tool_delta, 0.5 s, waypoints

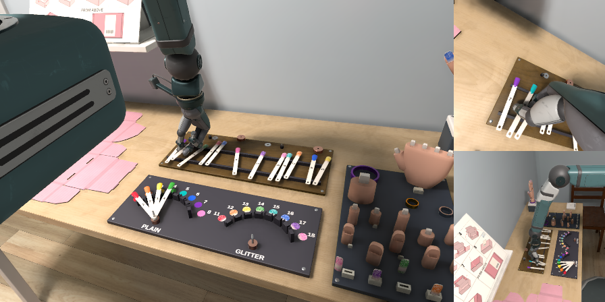R -143 443 658, -39 83 -40, 54 56 63, 0, tips 43 48 119, 20 47 120, 5 40 64. Base. Camera 1273, -5 56 83, 100 9 0

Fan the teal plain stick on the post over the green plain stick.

R470452494499500498500t498501500i500499500m500500500 B500500500
